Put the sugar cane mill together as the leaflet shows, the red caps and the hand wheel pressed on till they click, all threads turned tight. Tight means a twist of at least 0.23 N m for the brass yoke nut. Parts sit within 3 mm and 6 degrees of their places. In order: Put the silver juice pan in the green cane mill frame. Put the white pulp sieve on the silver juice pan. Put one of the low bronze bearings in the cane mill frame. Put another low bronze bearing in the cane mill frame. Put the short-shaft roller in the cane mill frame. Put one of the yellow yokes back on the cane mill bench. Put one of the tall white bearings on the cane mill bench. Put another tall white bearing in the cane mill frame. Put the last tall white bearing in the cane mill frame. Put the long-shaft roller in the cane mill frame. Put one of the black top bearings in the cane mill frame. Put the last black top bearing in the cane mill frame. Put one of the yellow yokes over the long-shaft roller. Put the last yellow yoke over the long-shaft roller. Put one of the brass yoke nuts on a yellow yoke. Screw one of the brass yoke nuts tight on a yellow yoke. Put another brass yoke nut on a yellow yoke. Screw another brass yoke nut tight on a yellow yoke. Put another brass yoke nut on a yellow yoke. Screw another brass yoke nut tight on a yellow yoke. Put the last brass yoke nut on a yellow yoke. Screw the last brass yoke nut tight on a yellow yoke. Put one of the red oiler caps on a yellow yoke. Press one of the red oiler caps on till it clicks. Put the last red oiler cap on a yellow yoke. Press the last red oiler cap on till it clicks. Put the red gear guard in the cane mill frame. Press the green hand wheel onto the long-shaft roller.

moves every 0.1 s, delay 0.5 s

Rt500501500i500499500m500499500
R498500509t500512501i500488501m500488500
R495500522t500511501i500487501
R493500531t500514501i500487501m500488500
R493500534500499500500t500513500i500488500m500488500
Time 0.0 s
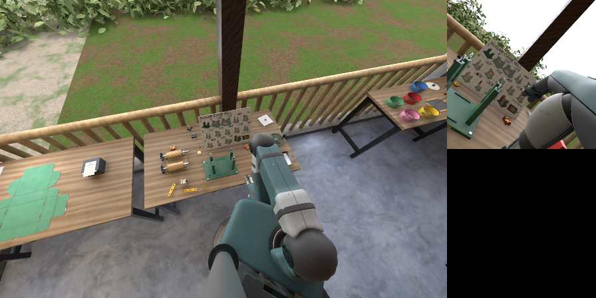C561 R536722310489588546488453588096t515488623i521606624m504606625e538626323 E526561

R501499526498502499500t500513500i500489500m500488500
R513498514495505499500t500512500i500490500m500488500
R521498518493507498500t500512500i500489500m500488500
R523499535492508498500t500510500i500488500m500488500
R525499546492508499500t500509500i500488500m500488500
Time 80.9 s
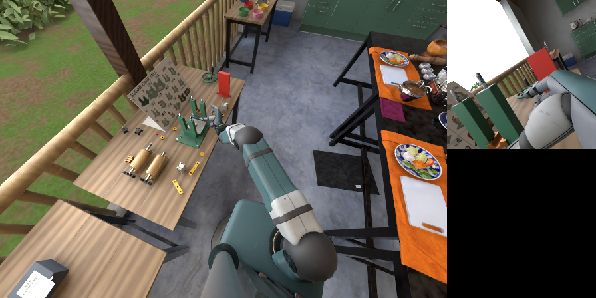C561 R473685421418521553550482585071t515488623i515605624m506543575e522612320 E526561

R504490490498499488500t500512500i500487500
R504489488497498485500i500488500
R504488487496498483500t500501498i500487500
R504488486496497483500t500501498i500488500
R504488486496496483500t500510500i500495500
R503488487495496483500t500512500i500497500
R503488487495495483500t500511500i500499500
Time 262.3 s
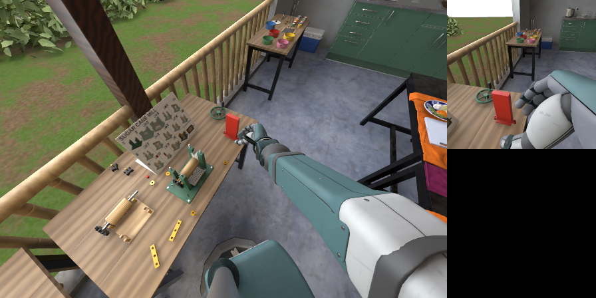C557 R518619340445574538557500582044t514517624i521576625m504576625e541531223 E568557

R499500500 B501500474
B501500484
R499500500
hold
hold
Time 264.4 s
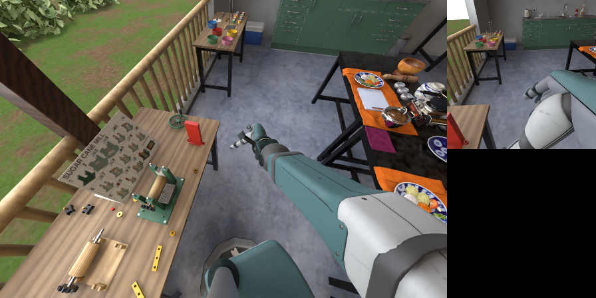C557 R517619340444574538557500582071t516488623i516604624m506544575e541531223 E568557

R500513500e500514499
R500517500e500517499
R500521499e500520500
R500524499e500521502
R500525500e500521503
R500523500e500521502
R500520500e500521500
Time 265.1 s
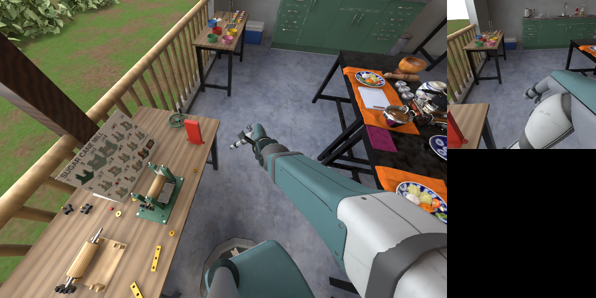C557 R517619340444574538557500582071t516488623i516604624m506544575e541531224 E568557

R500519500e500521499
R500520500e500521499
R500521500e500521500
R500521500e500521500
R500520500e500521500
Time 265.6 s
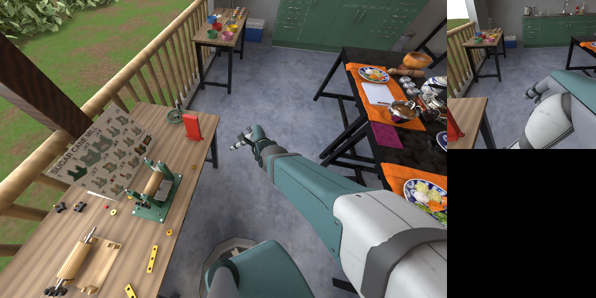C557 R517621340444574538557500582071t516488623i516604624m506544575e541533225 E568557

R500521500e500521500
R500520500e500521499
R501521500e500521500
R501520499e500520500
R500520499e500520500
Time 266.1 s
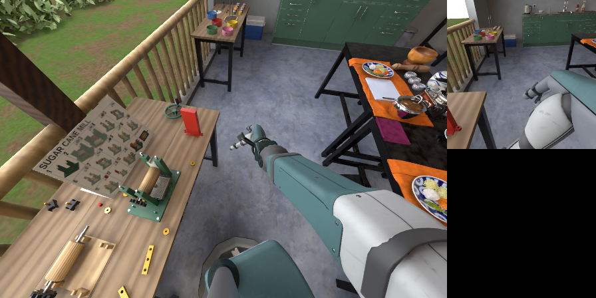C557 R517621340444574538557500582071t516488623i516604624m506544575e541531225 E568557

R500521500e500520500
R500520500e500521500
R500520500e500521500
R500519500e500521499
R500521500e500521500
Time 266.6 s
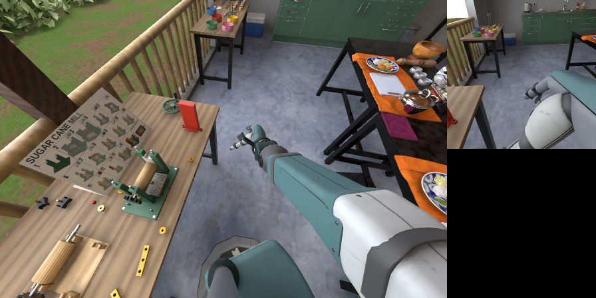C557 R517621340444574538557500582071t516488623i516604624m506544575e541531225 E568557

R500521500e500521500
R500521500e500521500
R500520500e500521500
R500520500e500521499
R500521500e500521500
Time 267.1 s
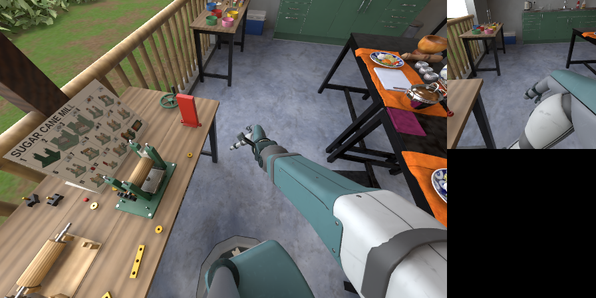C557 R517620340444574538557500582071t516488623i516604624m506544575e541531224 E568557

R500521499e500521500
R500520499e500520500
R500518500e500520499
R500514500e501520496
R500509500e500514497
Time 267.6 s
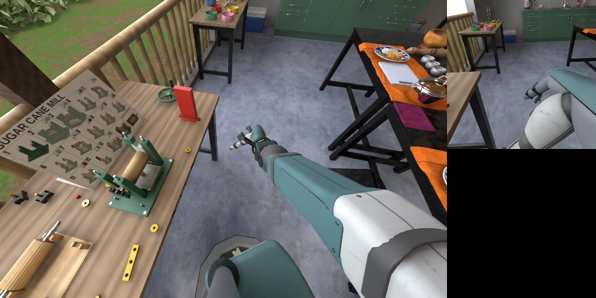C557 R517620340444574538557500582071t516488623i516604624m506544575e541531224 E568557

R500504500e500506499
R500502500
hold
hold
hold
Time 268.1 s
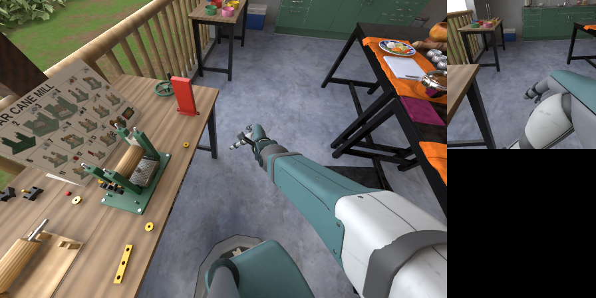C557 R517619340444574538557500582071t516488623i516604624m506544575e541531224 E568557

hold
hold
hold
hold
hold
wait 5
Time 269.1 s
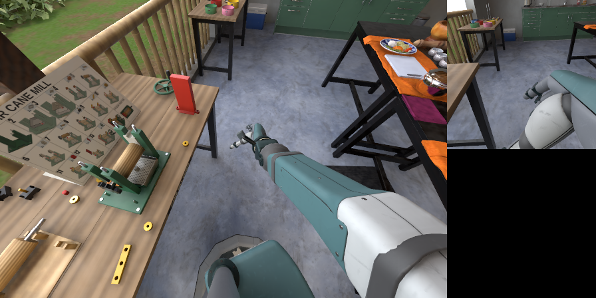C557 R517619340444574538557500582071t516488623i516604624m506544575e541531223 E568557

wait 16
R500502499499498497500t500506501i500496501
R500505498498495493500t500509501i500494501
R500508497497492489500t499509501
R500509497496490487500t499507500
R499510497496489487500
R499510496496488487500t500503500
R499511496495488486500
R499511496495487487500
R499511496495487487500t500504501i499505499
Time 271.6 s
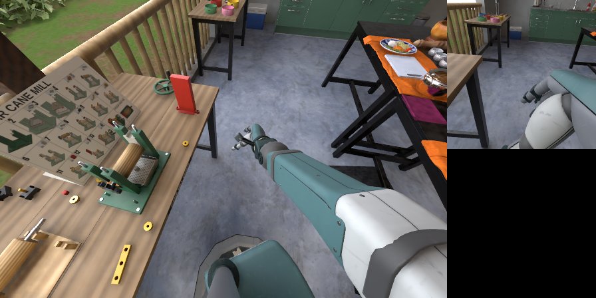C557 R517622339451581531549497587057t515497624i516594627m506544575e541531224 E568557

R499511496495487488500t500510501i499499500m500500497
R499511496496487488500t500499500i500503498m500499500
R499511496496486488500
R499511496495486488500i500505498m500500501
R499511496495485489500i500505498
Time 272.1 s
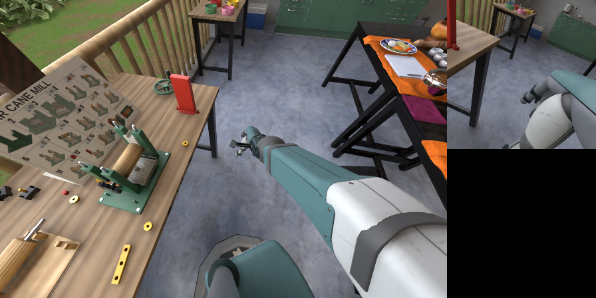C557 R517628336467594514527495596053t515500624i516594627m506544575e540532227 E568557

R498511496496485489500i500505498
R498511496496485489500t500501500i500506498
R499512496495485490500t500508501i500501500m500500499
R499512495495485490500t500515501i500493501m500500497
R499512495496484490500t501519500i500487502
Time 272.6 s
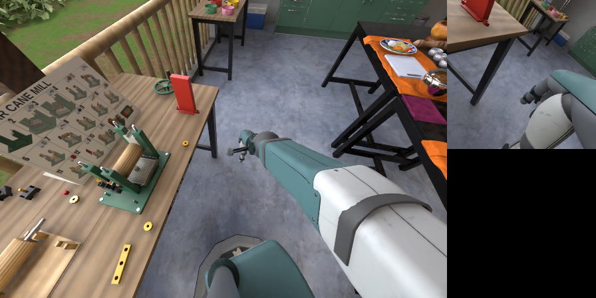C557 R518634334488599500501501600052t515501624i515593627m506543574e539534232 E568557

R499512495496484490500i500488501m500500497
R499512495495484491500t500487499i500509497m500500503
R498512495495484491500
R498512495495483491500i499511497
R499512494495483492500i500502499
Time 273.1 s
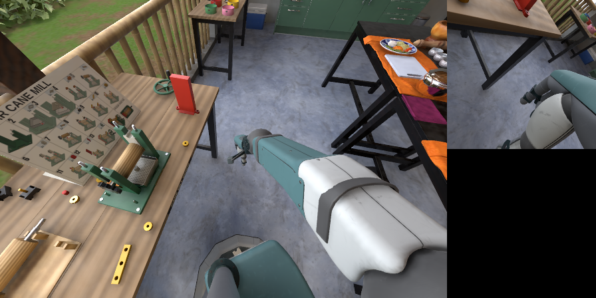C557 R518641331509599491473511596042t515510625i515590628m506544572e538536236 E568557

R499512494495483492500
R498513494495483493500
R497514493495483493500
R497514491495483493500
R497515490495482494500
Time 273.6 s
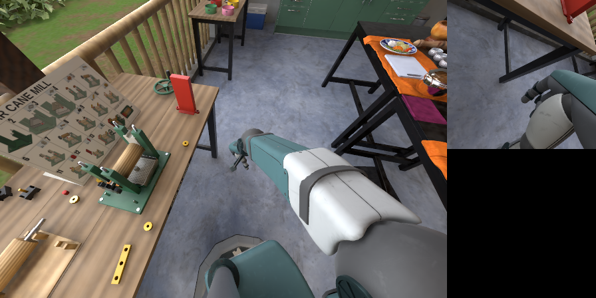C557 R518647328527596488451524583051t515502625i515594626m506544574e536538241 E568557

R497515490495482494500
R496516489495482495500
R495516487495482495500
R495517486495482495500
R496518485494483496500
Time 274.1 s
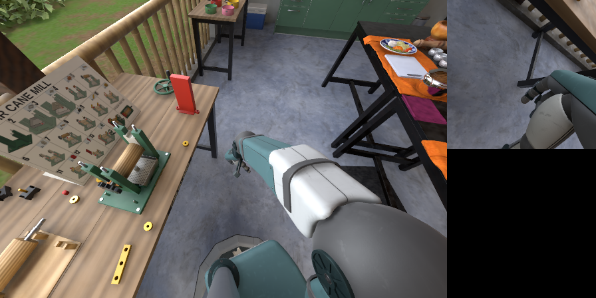C557 R518654324544589492430541558053t515500624i515593626m506544574e534541246 E568557

R495518484494483496500
R494519484494482496500
R494519483494482496500
R495519482494482497500
R495519482494482497500
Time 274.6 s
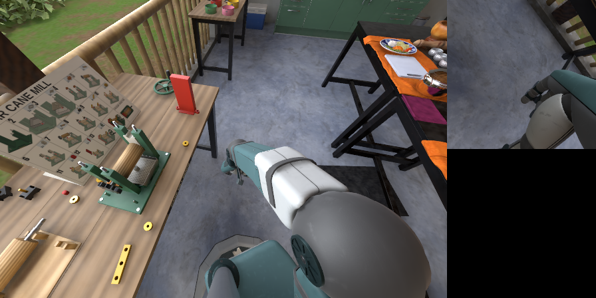C557 R516663318554584501419552528053t515500624i515593626m506544574e530544250 E568557

R495519482494482497500
R496519483494482498500
R497519483494482498500
R497519482494482498500
R497519482494482498500
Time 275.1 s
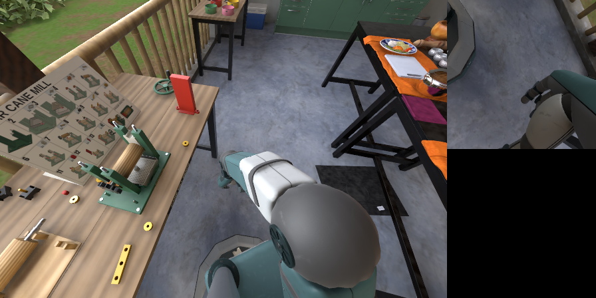C557 R514673309558580511420559494053t515500624i515593626m506544574e526548253 E568557

R498519483493483498500
R498519483493483499500
R498519483493483499500
R499518483493482499500
R499518484493482500500
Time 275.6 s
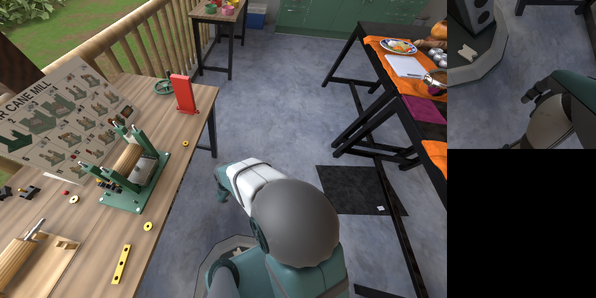C557 R511684300556580521430560461053t515500624i515593626m506544574e521552257 E568557

R500519483493483500500
R500519483493483500500
R500518484492483500500
R501519484492484500500
R501519483492484501500
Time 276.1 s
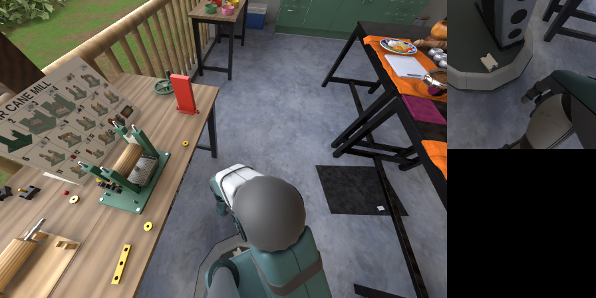C557 R510694291549582528449554433053t515500624i515593626m506544574e516558260 E568557

R501519483492483501500
R502520482492484501500
R503522481492484502500
R504523479492484502500
R506523478492486502500
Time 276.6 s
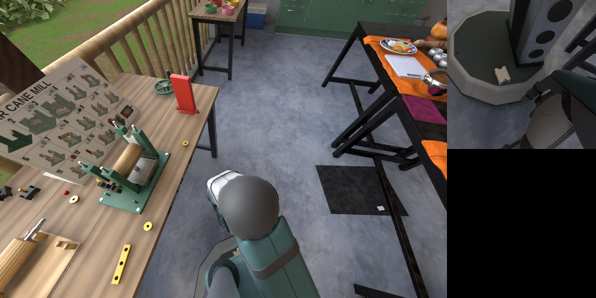C557 R509705282540587530473543414053t515500624i515593626m506544574e510565264 E568557

R507523478492487502500
R507524476492487502500
R508526474492487502500
R510527473492487502500
R511528472492487503500
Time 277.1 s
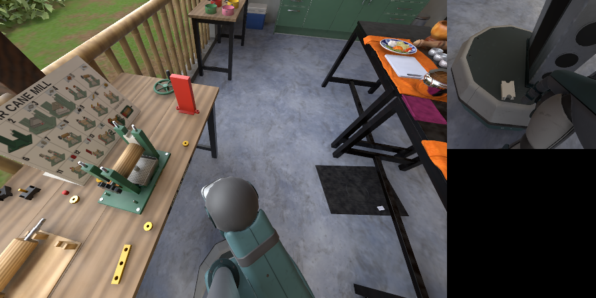C557 R510717272528592527500529404053t515500624i515593626m506544574e504574267 E568557

R511529472492487503500
R512529472492487503500
R512528473492487503500
R511526475492488502500
R510522479493491502500
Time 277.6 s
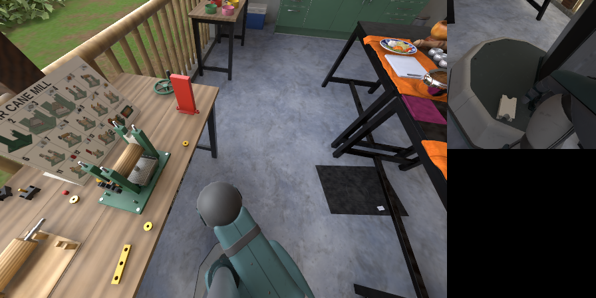C557 R514729259520596520521516403053t515500624i515593626m506544574e498587269 E568557

R508516485495493502500
R504508492
hold
R500500500500500500500
hold
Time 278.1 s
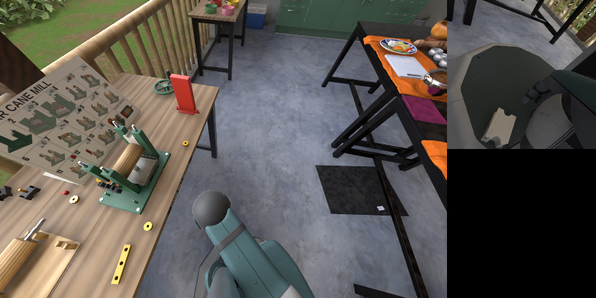C557 R520746243512599508545502411053t515500624i515593626m506544574e492605270 E568557

R500502500
R500511500
R501522501
R502525501499500501500
R501523500
R500520500
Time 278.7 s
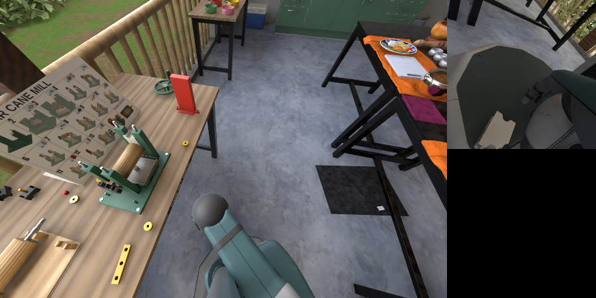C557 R521749240510599506549500413053t515500624i515593626m506544574e491610269 E568557

R500518500
R500514500
R500510500
hold
hold
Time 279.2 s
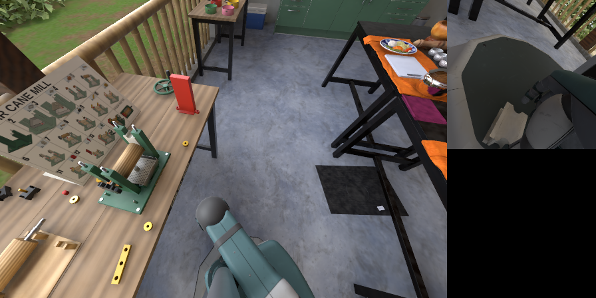C557 R522760240509599505549499413053t515500624i515593626m506544574e492620270 E568557

hold
R500500499t500505500i500495500
hold
Rt500505500
Rt500505500i500496500
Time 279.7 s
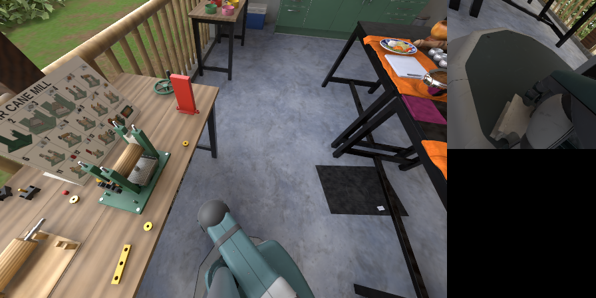C557 R522766240509599505549500413053t515500624i515593626m506544574e493627269 E568557

Rt500505500i500495500
Rt500505500
Rt500504500i500495500
Rt500504500i500495500
Rt500504500i500495500
R500500500i500495500
Rt500503500i500495500
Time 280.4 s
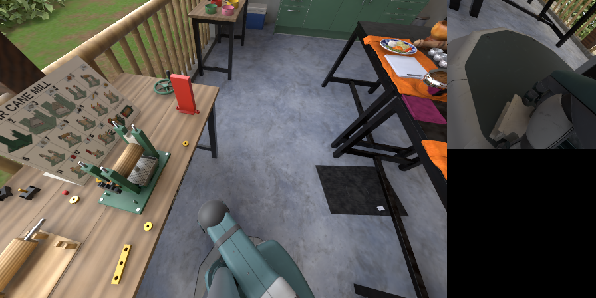C557 R522766240509599505549500413042t515507624i515586626m506544574e493627269 E568557

Rt500503500i500495500
Rt500504500i500495500
Rt500504500i500495500
Rt500504500i500495500
Rt500501500i500499500
